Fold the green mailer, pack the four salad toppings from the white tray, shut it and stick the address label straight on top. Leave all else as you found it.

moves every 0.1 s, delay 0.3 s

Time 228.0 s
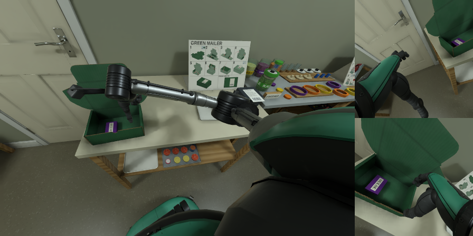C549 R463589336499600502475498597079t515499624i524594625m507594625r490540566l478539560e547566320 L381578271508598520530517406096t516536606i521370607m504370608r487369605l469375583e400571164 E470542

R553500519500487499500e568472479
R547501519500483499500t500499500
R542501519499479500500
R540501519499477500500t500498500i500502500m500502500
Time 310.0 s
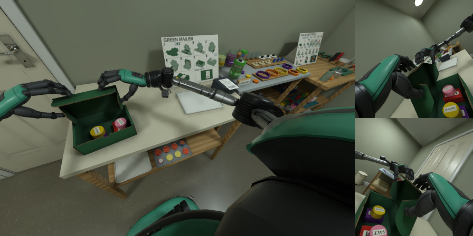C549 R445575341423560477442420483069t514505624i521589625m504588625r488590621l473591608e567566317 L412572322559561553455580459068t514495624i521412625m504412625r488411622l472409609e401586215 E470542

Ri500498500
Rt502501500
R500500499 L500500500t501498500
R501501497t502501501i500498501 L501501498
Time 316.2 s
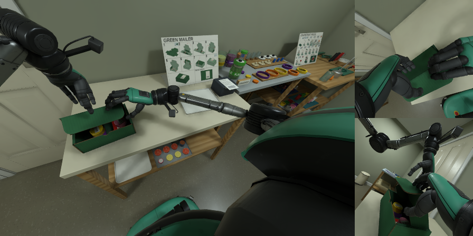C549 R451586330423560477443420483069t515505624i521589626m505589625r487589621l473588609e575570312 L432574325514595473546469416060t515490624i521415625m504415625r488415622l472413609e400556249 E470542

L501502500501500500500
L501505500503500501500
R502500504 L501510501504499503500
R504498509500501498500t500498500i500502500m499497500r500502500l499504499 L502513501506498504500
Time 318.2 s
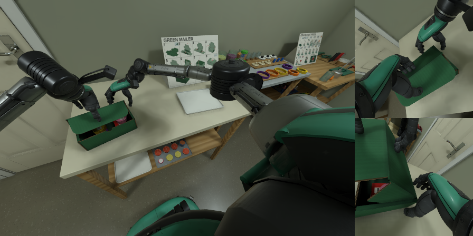C549 R439603362484599493401484498074t515503624i520593625m504590625r487591621l472592608e540545326 L433582326502600497551497414056t515489624i521418625m504418625r488417622l472416609e397563240 E470542

R502504495i502494501 L501508498516500509500t501493499i500504500m500503500r500502500l500502500e494505485
Ri503493501 L502509498516501510500i500504500r500503500l500503500
R501504496i503492501 L501508499514501509500t501494500i500504500m500503500r500503500l500503500
Ri503491501 L501508499512500507500i500504500r500503500
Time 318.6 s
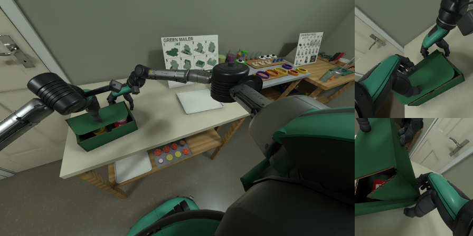C549 R440608360485599493401485498074t515503624i519594624m504590625r487591621l472592608e540547326 L433584326492599514550516415049t515484624i521421625m504419625r488423622l472421609e395566235 E470542

Ri503491501 L501506499509500505500t502494500m500503500r500503500l500502500
Ri504490502 L501505500506500504500i500504500l500502500
L500503501503500502500t502494500m500502500r500502500l500503500
Ri504490501 L500502501t502494499i500504500m500502500r500503500
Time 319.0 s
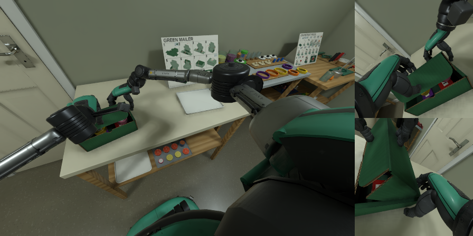C549 R440608360485599493401485498074t515503624i519594624m504590625r487591621l472592608e541547326 L433587326480592534547539421042t514481624i521424625m504422625r488426622l472424609e393568230 E470542

Ri503490501 Lt502493499m500502500l500502500
Ri503490501 Lt502493499i500504500m500502500r500501500l500502500
Lm500502500r500501500
L500502501500499501500
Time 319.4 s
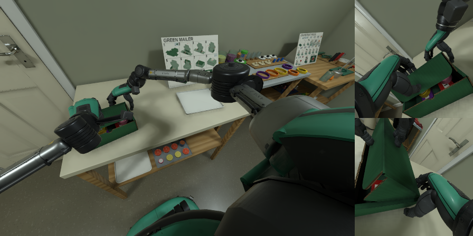C549 R440607360485599493401485499073t515503624i521591625m504590625r487591621l472592608e541547326 L433588326477589539545545423038t514479624i521427625m504425625r488429622l472427609e393569229 E470542

L500504501502498501500
L500506500504497503500
L500509498507497505500t502495500i500501500m500499500
Ri502492500 L502512496509497506500t503493499i500502500m500500499r500501500
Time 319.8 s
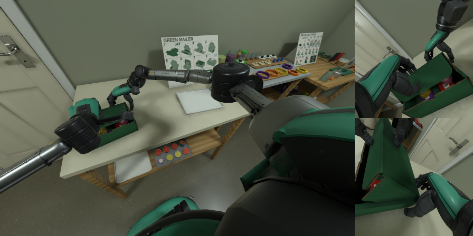C549 R440608360485599493401485499072t515503624i522590626m504590625r487591621l472592608e541547326 L433588326477589539545546423037t514479624i521428625m504427625r488430622l472429609e393569229 E470542

L503513495509498506500m500501500
Ri501492500 L503511495507499505500m500501500
L502508496505499503500t503493499i499504499m500502500r500502499l500502500e500502497
Ri501494501 L501505498i499505499
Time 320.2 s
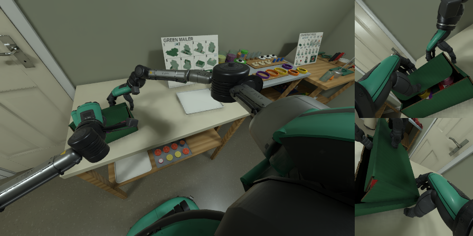C549 R440608360485599493401485498072t515503624i522589625m504590625r487591621l472592608e541547326 L434591325469582548545557431036t514478624i521428625m504427625r488429622l472429609e395573227 E470542

Ri501496501 L500503500501500500500
Li500503500r500501500
Ri500498500 L499501500t503495500
hold
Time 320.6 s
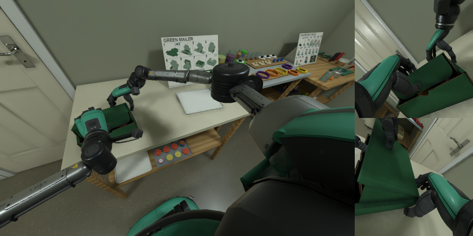C549 R440608360486599493401486498070t515503624i522587626m504590625r487591621l472592608e541547326 L434593324465577553543563435035t514478624i521428625m504427625r488429621l472431609e395574226 E470542

Ri500499500 L500501500t502496500m500501500
L501502499499500499500t502497499i500502499
Ri501499500 L503503498497500498500t502498499
Ri501500500 L505503496495500497500i500501500m500501500r500501500
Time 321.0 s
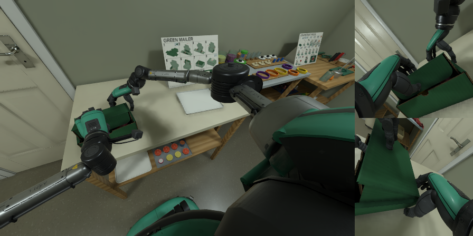C549 R440608359486599493401486498071t515503624i521587626m504590625r487591621l472592608e540547325 L434593324465577553542563435035t515478625i521428626m504427625r488429622l472431609e395574226 E470542

L507504494492500495500t501495500i499503500
Ri500501500 L507505494490500493500t501490499i499505500
R502497503i500502500 L506505495488500492500t500491499m500503499
R504493508501501501500i499502500 L504506496487500491500i500506499m500504499r500502499
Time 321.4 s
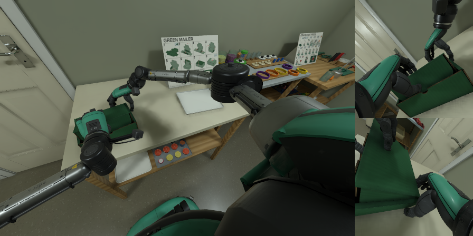C549 R440609359486599493401486497071t515503624i522588626m504590625r487591621l472592608e541547325 L436594322468581549544559432038t515480624i521426625m504426625r488429622l472431609e395574226 E470542

R509486515501502503500 L502507497487500492500i500506499m500505499l501501500
R517481521501504506500 L501509498488499493500i500504499l501502500
R528476526502507511500i500501500 L501509499491499494500t499500500i500502500m500502500
R537473529503510516500 L501509499493500495500t499507501i501497500m500499500r500497501l500494500
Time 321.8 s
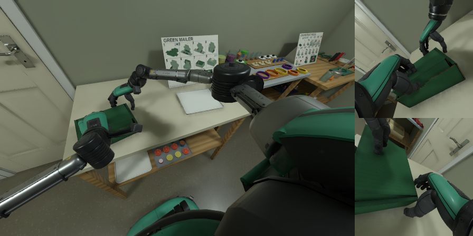C549 R442606362485599494401484498072t515503624i521589626m504590625r487591621l472592608e542546326 L439598319480593532550538422027t516472624i521430625m504428625r488431621l472431609e396574227 E470542

R544472529504512519500 L500506499495500497500
R549475527505514520500 L500504499497500498500i501497500m500498500
R553479523505514518500t500502500i500501500r500497500l500498501 Lr500499500
R557484519505514515500t500509500i500497500m500498500 Lm500500501
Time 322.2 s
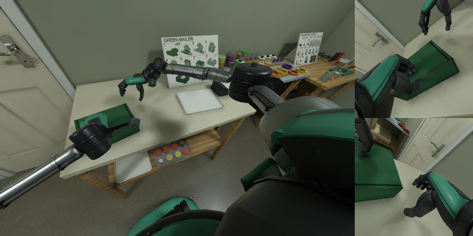C549 R453596372468595500406468508072t515503624i521590626m504590625r487591621l472592608e555546326 L439601318486597522552526419030t515474624i521429625m504428625r488430622l473429609e397575228 E470542

R560489514505513512500t500503500i500499500
R563494510505513509500t500502500i500496500m500495500r500497500l500497500 Li499500500
R563497508505512507500t500502500i500496500m500495500r500495500l500495500
R559498506504512506500m500495500r500496500 Li500501500
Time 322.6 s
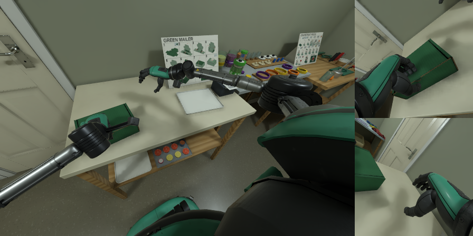C549 R478587382447582519421443523065t515509624i521589626m504589625r487588621l472590609e585550315 L439602318487597520552524418035t515478624i522427625m504428625r488428622l473426609e397575228 E470542

R555498505504511506500t500505500i500496500m500495500r500496500l500496500 Li500501500
R547499505503509505500i500496500r500497500 Lm500501500
R541500504503508504500t500502500i500499500m500499500e519488481
R538500503503507504500t500509500i500496500m500497500e515480486 Le498497502
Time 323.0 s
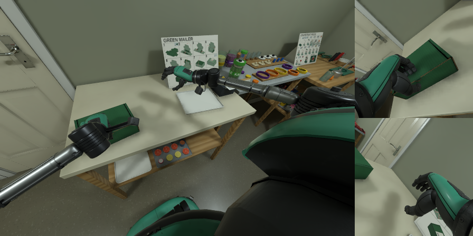C549 R500585384444576533430435531059t515510624i521585626m504584625r487584621l472585609e598550305 L439602318487597520552524418035t515478624i521428625m504428626r488428622l473426609e397575228 E470542

R537499503502507503500t500503500i500496500r500497500l500498500
R534499503502507503500t500509499i500495499m500497499
R531499502503507503500t500498500i500498500m500499500
R532498503503507503500t500499500
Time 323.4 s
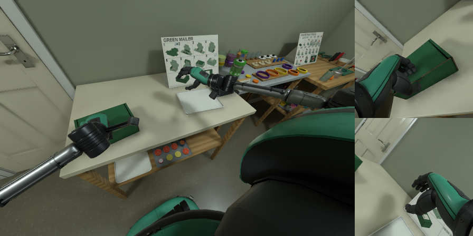C549 R517584386443571543438430535049t515516624i521581626m504580625r487581621l472583609e607544296 L439601318487597520552524418035t515478624i521428625m504428626r488428622l473426609e397574228 E470542

R541498505503508504500t500500501i500499500r500498500l500497500e502475494
R553497506504511506500t500507499i500496499m500498499r500495500l500495500
R562496506505513507500t500502500i500496500m500495500r500496500
R564497506505514507500t500509498i500494499m500496499r500495500l500495500
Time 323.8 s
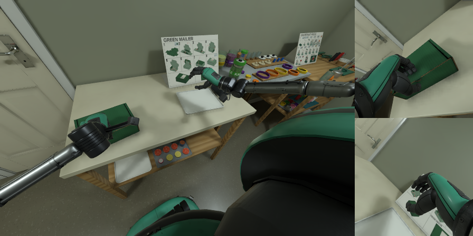C549 R531583387445566551445425538046t515517624i521578626m504579625r487579621l472581609e609529294 L439601318487597520552524418035t515478624i521428625m504428626r488428622l473426609e396574229 E470542

R564498507505513506500t500500501i500499500m500499500r500498500l500497500
R563498507505513506500t500499500r500497500l500497500
R563497507505513507500t500507499i500496500m500497500r500497500l500497500 Lm500501499
R563497507505513507500t500501500i500499500m500498500r500498500
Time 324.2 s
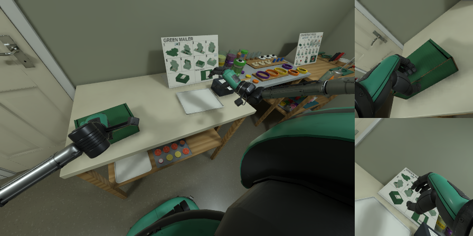C549 R561581391451555567462417541034t515525623i521572625m504575625r487573621l472574609e610520291 L439601318487597520552524418035t515478624i521428625m504428626r488428622l473426609e396574229 E470542

R558498507505512506500t500502501i500497501m500496501r500497500l501497500
R551499506504511505500i500497501m500496501
R539499505503508504500m500496500r500498500
R526499503502505503500t500505499i500497499m500499499 Lm500499501
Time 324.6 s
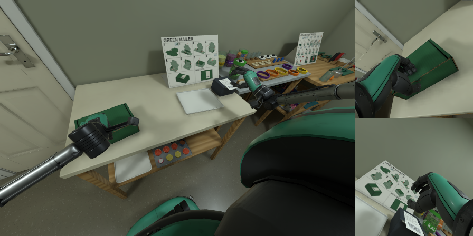C549 R585579393459546579475412539030t515527624i521571625m504573625r487570621l472572609e610520290 L439602318487597520552524418034t515478624i521428625m504429625r488428622l473426609e396574229 E470542

R514500502501503502500t500501500i500499500m500498500
hold
Rt500498500
hold
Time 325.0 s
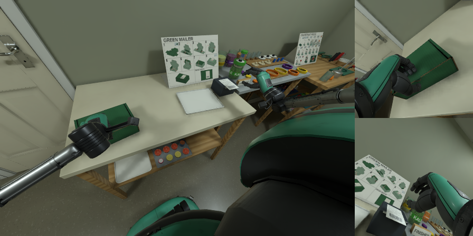C549 R600578395465541584484409537025t515528624i521567625m504569625r487568621l473570609e611524290 L439602318487597520552524418034t515478624i521428625m504429625r488428622l473426609e396574229 E470542

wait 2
R500504500 L500497501
R500510500 L500492501
R500518500 L498487500499501500500
R501524501 L496483499499503500500
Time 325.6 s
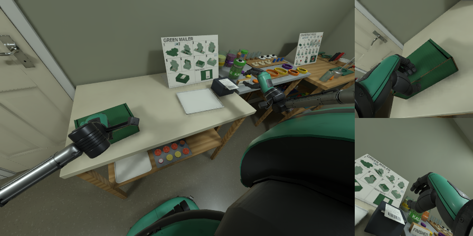C549 R601578395465541585484409538026t515526624i521567626m504568625r487568621l473570609e611524290 L439601318487597520552524418034t515478624i521428625m504429625r488428622l473426609e396574229 E470542

R501530502500501500500 L492482499498506500500
R500533503 L488483498497509499500t500499500i500501500m500502500r500501500l500501500
R498530505 L483487497495514499500t501495499i500502500
R497525508 L480491497494517499500t500499500i500501500
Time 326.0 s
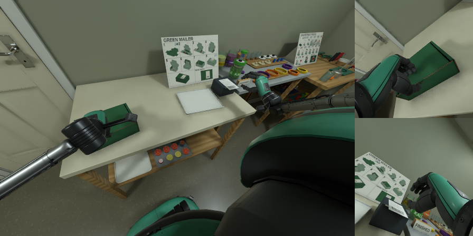C549 R601585395465541584484409538026t515526624i521567626m504568625r487568621l473570609e611530291 L438597318487597520551524417035t515478624i521428625m504428626r488428622l473426609e395572229 E470542

R495518510 L478493496493519499500
R495512512 L477494496493519499500t500500501i500502500m500501499r500502500l500502500
R495506512 L476494496494520499500t500497500i500501500
R495503511t500502500i500496500m500497500r500498500l500498500 L476494496494520499500t500499500i500501500m500501500
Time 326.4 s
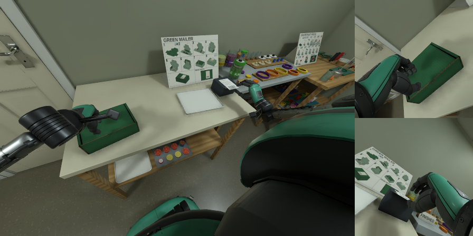C549 R600598398466541585485409538026t515526624i521567626m504568625r487568621l473570609e609546293 L431591317492599515531516406031t515476624i521430625m504430626r488429622l473427609e388565220 E470542

R496501509t500505500i500494500m500495500r500496500l500495500 L476494496493520499500
R497500507i500493500m500495500r500496500 L477494497493519499500t500499500i500502500m500502500r500502500l500502500
Rt500504500i500493500m500495500r500496500l500495500 L477494497494519499500t500496499i500501500m500500499
Rt500504500i500493500m500495500r500496500l500495500 L477494496494519499500t501491498i500503499m500501499r500502500l500502500
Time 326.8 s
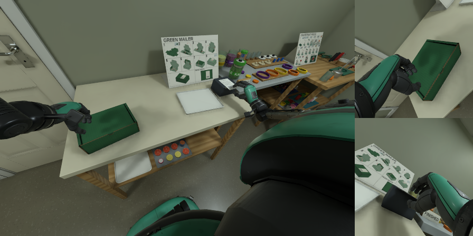C549 R598601403466541585485409538024t515527624i521565626m504566625r487567621l473569609e607551294 L422589315496600507502507400029t515475624i521431625m504431625r488431622l472428609e383558213 E470542

R500499500t500504500i500493499m500495500r500496500l500495500 L479495496494518500500t500499500i501500500m500500501
Rt500504500i500493499m500494500r500495500l500495500 L482496497494516500500t500497500i500502500m500501501
Rt500504500i500498499m500494500r500495500l500495500 L487497498496512500500t500493499i500504500m500502500
Rt500504500m500494500r500495500l500495500 L491497499497508499500t500501500i500499500m500501500
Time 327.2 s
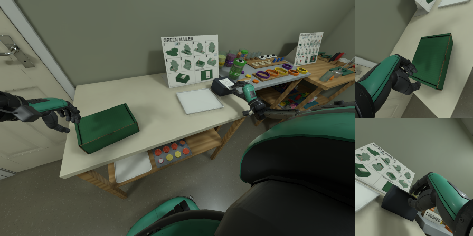C549 R598601405466541585485409538012t515532624i521558626m504560626r487563621l473563609e606552294 L413586314498600500478499403024t515471624i521433625m504432624r488432622l472430609e382555212 E470542

Rt500504500m500499499r500495500l500495500 L495499499t500505501i500499501m500501500
Rt500504500m500500499r500495500l500496500 L498499500499502500500
R501499499t500504500r500496500 L500500500
R501495498t500501500m500498500r500496500l500497500
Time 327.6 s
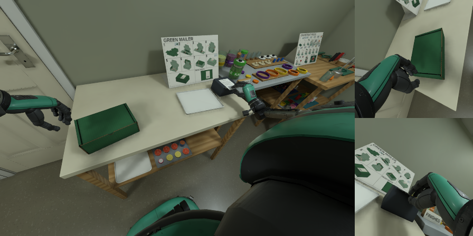C549 R598601405466540585485409537002t515537624i521555625m504554626r487556621l472556609e607552295 L407585313498600494459493409019t515468623i521434625m504433625r488433622l472431609e382554214 E470542

R502489496t500506498i500497499m500497499r500498499
R502484495t501511495i500494498m500496498r501497499
R503478494t501514495i500494498m500496498r501497499
R503474494t501511496i499494498
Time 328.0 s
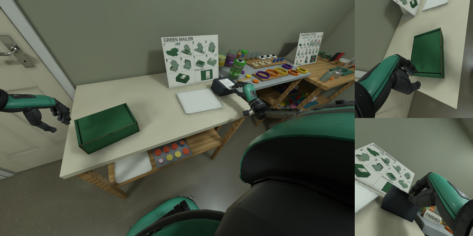C549 R598600404466541585485409538001t515539625i521555625m504555626r487553622l472553609e607551294 L407585313498600493458493409024t515473625i521433626m504434625r488433622l472431609e382554214 E470542

R503469494501500501500l500502500
R502466495t501507497i499494498m500497499
R502467496502500501500
R501471497
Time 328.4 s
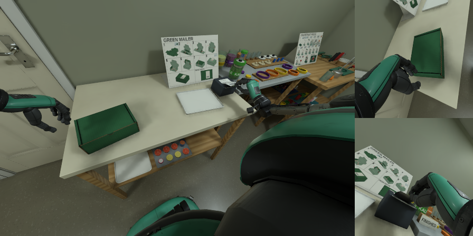C549 R599592402466541585485409538000t515546622i521553625m504552624r488549621l472551609e610541293 L407585313497600493458493409024t515473625i521433626m504434625r488433622l472431609e382554214 E470542

R501479498t502508497m501498499
R501485499501499500500
R500493499
Rt501500500i500497499m500499500r500501500
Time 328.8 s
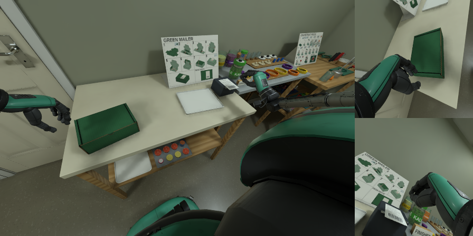C549 R599577400466538586486408536000t514546622i521554625m504551624r488549621l472553609e611527291 L407585313497600493458493409024t515473625i521433626m504434625r488433622l472431609e382554214 E470542

Rt501497500i501499499m500501500
R501499500
R500500500i500499500
R500503499t500495501i500502501m500503501r499505501l500504500
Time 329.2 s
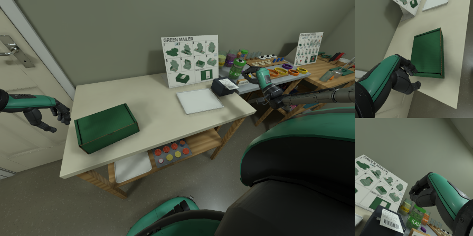C549 R599575400465538586486407535000t514546622i521554625m504552625r488549621l472553609e611526291 L407585313497600493458493409024t515473625i521433626m504434625r488433622l472431609e382554214 E470542

R500508498t500488502i500509501m500510501r500508500l500510500
R502516497t500484502i500513500m500512500r500512500l501511500
R502523495499500500500m500512500r500508499l500512500
R503530494498501500500r500509500l500508500
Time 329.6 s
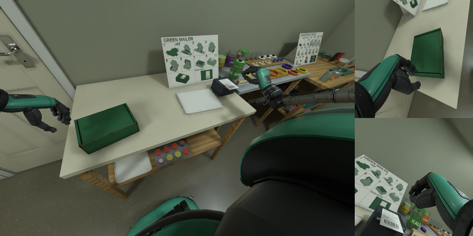C549 R600575400465538586486407535000t515542622i521554625m504553625r488551621l472554609e611527291 L407585313497600493458493409024t515473625i521433626m504434625r488433622l472431609e382554214 E470542

R502534494498501499500r500507500l500505500
R501534497r500505501
R499531501
R498525505499500500500
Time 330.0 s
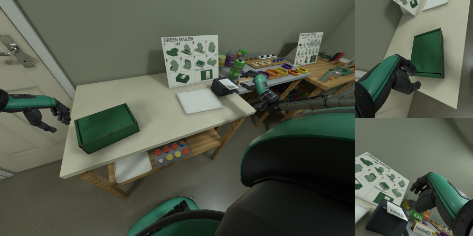C549 R600584398466539585486408536025t515527624i521567625m504567625r488563621l472568609e611532292 L407585313497600493458493409024t515473625i521433626m504434625r488433622l472431609e382554214 E470542

R496518509
R495510512
R494506513
R495503512
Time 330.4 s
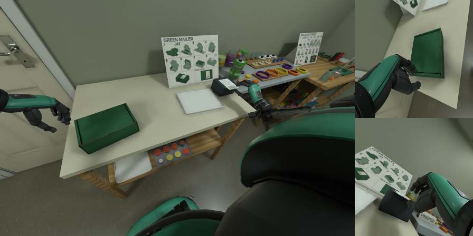C549 R600598399466541585485409538026t515526624i521567626m504568625r488568622l473569609e609546293 L407585313497600493458493409024t515473625i521433626m504434625r488433622l472431609e382554214 E470542

R495502511
R496500508
R498500505
hold
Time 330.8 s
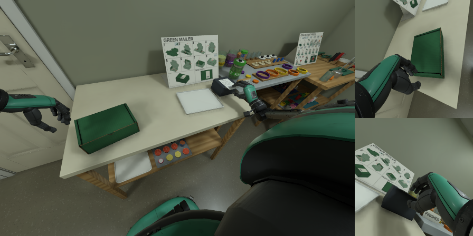C549 R598601404466541585485409538026t515526624i521567626m504568625r488568622l473569609e606552295 L407585313497600493458493409024t515473625i521433626m504434625r488433622l472431609e382554214 E470542

hold
hold
Rt500506500i500495500m500495500r500494500l500495500
R499500500
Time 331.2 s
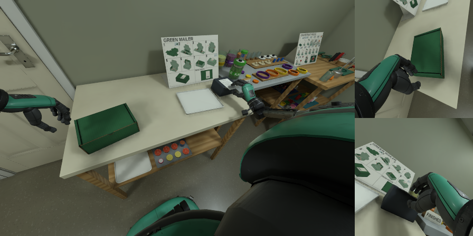C549 R597601406466541585485409538026t515526624i521567626m504568625r488568622l473569609e606553295 L407585313497600493458493409024t515473625i521433626m504434625r488433622l472431609e382554214 E470542

Rt500506500i500494500m500495500r500494500l500495500
Rt500505500i500494500m500495500r500494500l500495500
R500499500t500504500i500494500m500495500r500494500l500494500
Rt500505500i500494500m500495500r500494500l500494500
Rt500505500i500494500m500495500r500494500l500494500
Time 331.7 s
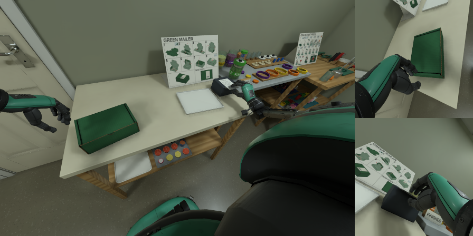C549 R597601406466541585485409538013t515533625i521561626m504562625r488561622l472563609e606553295 L407585313497600493458493409024t515473625i521433626m504434625r488433622l472431609e382554214 E470542

Rt500505500i500494500m500495500r500494500l500494500
Rt500505500i499499499m500495500
Rt500502499i499496498m500499499r500498499l500496500
Rt501508497i499494497m500499498r500497498l500496500
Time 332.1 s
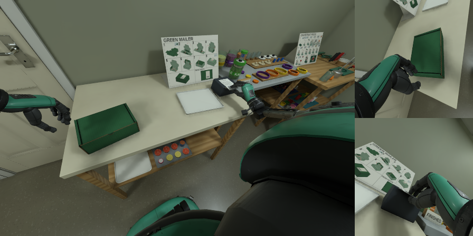C549 R597601406466540585485409538003t515538625i522555626m504556626r488554622l472557610e606553295 L407585313497600493458493409024t515473625i521433626m504434625r488433622l472431609e382554214 E470542

Rt502514494i499490497m500497497r500496498
Rt502517493i499489496m500495498
Rt502515494
Rr501496498
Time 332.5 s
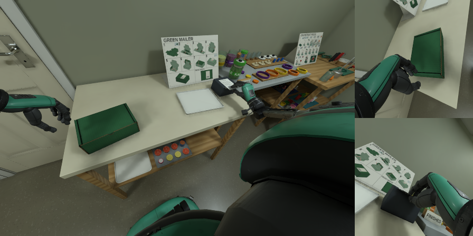C549 R597601406466540585485409537000t515540624i521554625m504555625r487553622l472551610e606553295 L407585313497600493458493409024t515473625i521433626m504434625r488433622l472431609e382554214 E470542

hold
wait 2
R500503500
hold
hold
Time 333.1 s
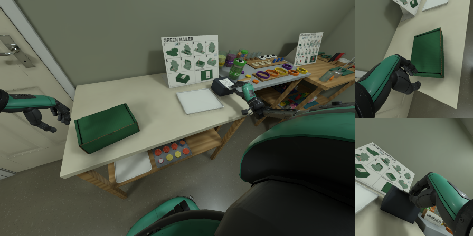C549 R597600406466540585485408537000t515541624i520553626m504554625r487552622l472550610e606553295 L407585313497600493458493409024t515473625i521433626m504434625r488433622l472431609e382554214 E470542

hold
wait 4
R500502500
R500501500t501514494
R500500500
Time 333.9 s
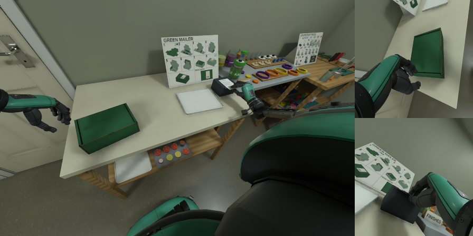C549 R597600406466540585485408537000t515541624i520553626m504554625r487552622l472550610e606553295 L407585313498600493458493409024t515473625i521433626m504434625r488433622l472431609e382554214 E470542

R501499500
R501497500
R501496499
R501495499
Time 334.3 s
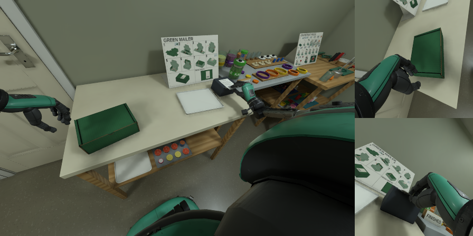C549 R597600406466540585485408537000t515541623i520553625m504553625r487552622l472550610e606553295 L407585313497600493458493409024t515473625i521433626m504434625r488433622l472431609e382554214 E470542

R501496499
R501497499
hold
hold
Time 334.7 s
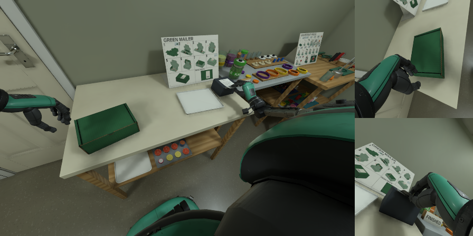C549 R597599406466541585485409538000t515541623i520552625m504553625r487552621l472550610e607551295 L407585313497600493458493409024t515473625i521433626m504434625r488433622l472431609e382554214 E470542

hold
R501498500
R500496500
R500493501
